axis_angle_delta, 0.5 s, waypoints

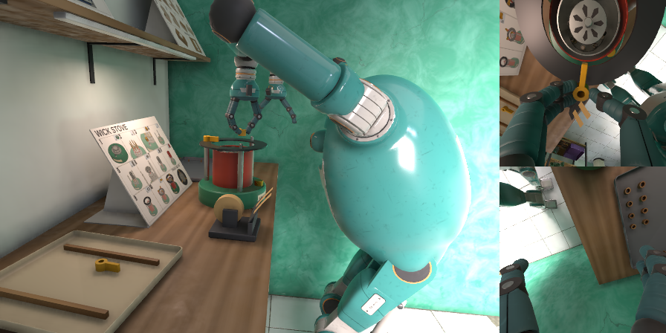R 401 -294 257, -1 0 -100, 100 -7 -1, 126, tips 0 -86 139, 12 85 140, -12 84 140. L 389 88 261, 2 1 -100, -75 -66 -2, 15, tips 0 16 144, 12 -16 146, -12 -16 146. Base. Camera 32 993 386, 33 -91 -24, -94 -35 4

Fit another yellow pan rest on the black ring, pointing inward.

right position: 0.0 0.0 0.0; thumb: 0.0 0.0 0.0; index: 0.0 0.0 0.0; middle: 0.0 0.0 0.0
left position: 0.2 -0.3 -1.2; rotation: 0.07 -0.77 0.63 0.9; gripper: 0.1; thumb: 0.0 -0.9 -0.3; index: 0.0 0.8 -0.3; middle: 0.0 0.7 -0.2
base: 0.0 0.0 0.0
